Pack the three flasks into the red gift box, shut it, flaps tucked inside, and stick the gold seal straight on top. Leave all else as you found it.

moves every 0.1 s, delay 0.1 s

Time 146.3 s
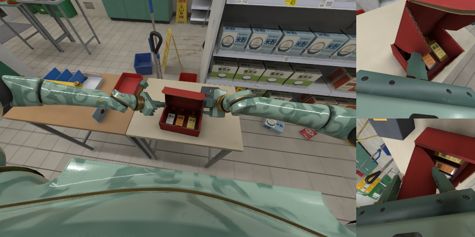C559 R528618338461572557498561421070e613563274 L483624338569563537549498413000e387550297

hold
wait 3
L500500501
hold
hold
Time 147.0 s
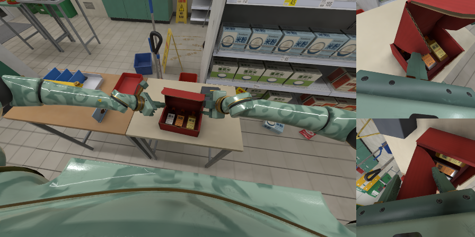C559 R528618338461572558498562422070e613563274 L483624339569563537549498413000e387550297

hold
R500498503494500502500 L503495503493500501500
R502495507488499503500 L502491507488500502500
R505495507490498503500 L494491509490500502500
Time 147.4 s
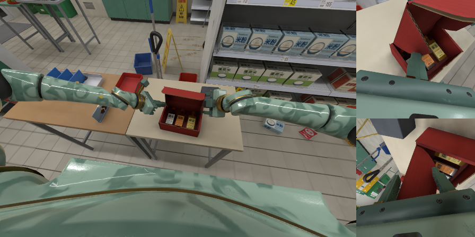C559 R529618339459576551498555417070e613559277 L483622340568567531549491413000e391542302

R508497503496497503500 L485495507
R510496500502493504500 L483497506500502500500
R511496499506488504500 L485498506502503500500
R512497500507486505500 L488499508503503500500
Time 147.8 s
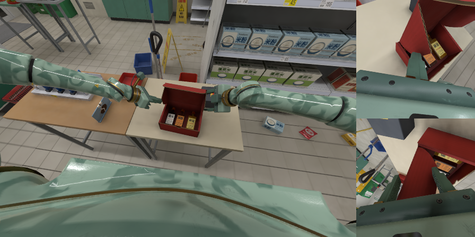C559 R533616340450573547504556417070e617555274 L477621344568568528547490412000e391534303

R511497501507486505500e510487493 L489499508503503500500
R509496502507486505500e506482499 L490498509503503500500
R508495503507486505500e504488499 L492498509503503500500
R506492504507486505500e504502494 L495498509503503500500
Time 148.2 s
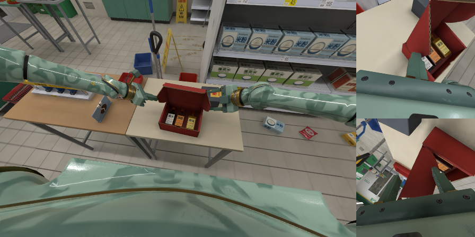C559 R537615341436564542516564425070e620550272 L472620348569567528543494410000e391532302

R503489503507486505500e503514491 L498497509503503500500
R500484502506486505500 L501497508503503500500
R498480501506486505500 L502497507503503500500
R497479501507486505500 L503497508503503500500
